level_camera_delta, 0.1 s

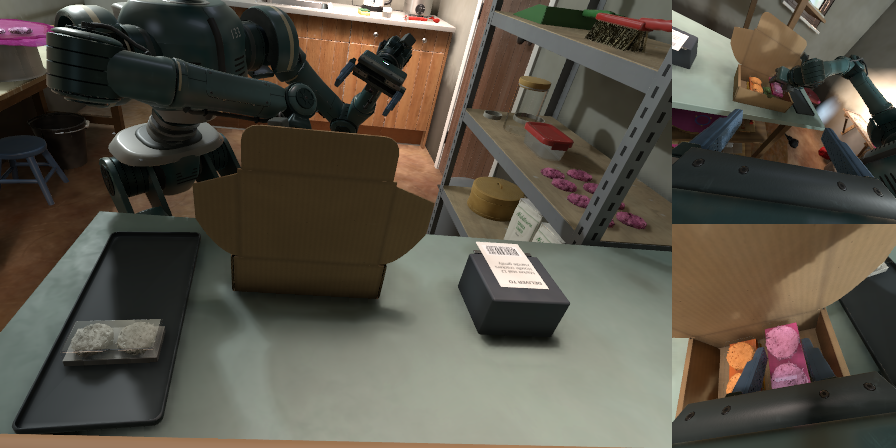R -41 376 549, 2 72 -70, -100 -1 -4, 49. L 88 253 891, -40 29 -87, -89 -33 30, 110. Base. Camera 463, 6 55 83, 99 -11 0

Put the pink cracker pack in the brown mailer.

R500522498500500500499 L500500500 B500500500
